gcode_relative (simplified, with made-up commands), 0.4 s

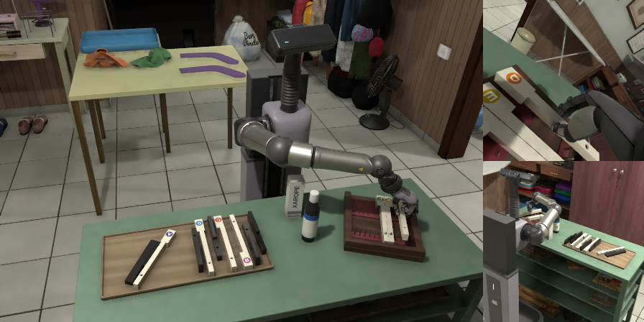R 506 238 79, -1 5 -100, 47 88 4, 10, tips 11 28 104, 20 50 105, 5 50 105, -8 36 47. Base. Camera 1377 -507 945, -81 20 -55, 23 97 2

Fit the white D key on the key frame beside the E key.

G91 G1 X-0.8 Y0.3 Z-9.5 A0.0 B0.0 C0.0 S0.0
